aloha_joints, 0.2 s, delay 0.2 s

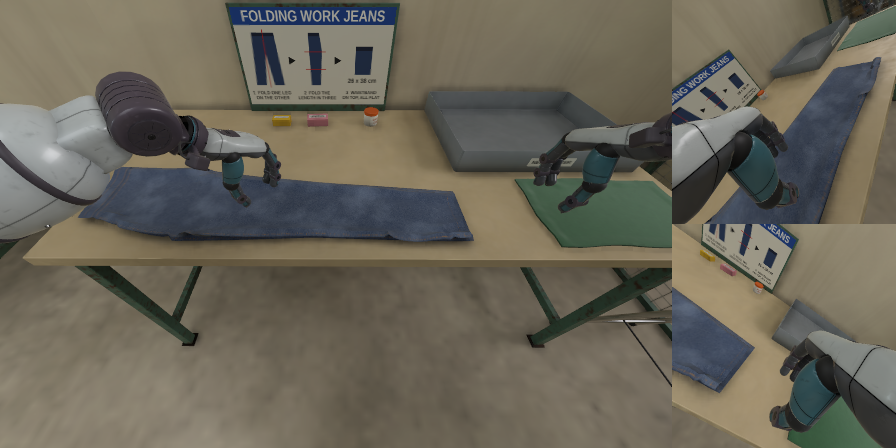R joints 66 88 -30 125 67 -65 41, 625 -441 971, 1 0 -100, 100 -1 1, 56, tips 21 20 153, 30 96 155, 6 97 155. L joints 93 61 -59 124 65 -64 25, 673 174 933, 6 -4 -100, -81 58 -7, 56, tips 21 -20 153, 30 -97 155, 6 -96 154. Torso joints 364. Base. Head 0 49. Camera 235 0 1311, 66 0 -75, 0 -100 0
[1.628, 1.068, -1.021, 2.163, 1.142, -1.122, 0.428, 0.47, 0.021, -0.020, 0.153, 0.030, -0.097, 0.155, 0.006, -0.096, 0.154, 1.156, 1.543, -0.519, 2.183, 1.178, -1.127, 0.714, 0.47, 0.021, 0.020, 0.153, 0.030, 0.096, 0.155, 0.006, 0.097, 0.155, 0.364, 0.000, 0.000, 0.000, 0.001, 0.849]

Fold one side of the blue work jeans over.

[1.678, 0.878, -1.076, 2.085, 1.167, -1.159, 0.313, 0.48, 0.021, -0.019, 0.153, 0.030, -0.097, 0.155, 0.006, -0.097, 0.154, 1.153, 1.545, -0.521, 2.183, 1.178, -1.121, 0.716, 0.47, 0.021, 0.020, 0.153, 0.030, 0.097, 0.155, 0.006, 0.097, 0.155, 0.365, 0.000, 0.000, 0.000, 0.000, 0.849]
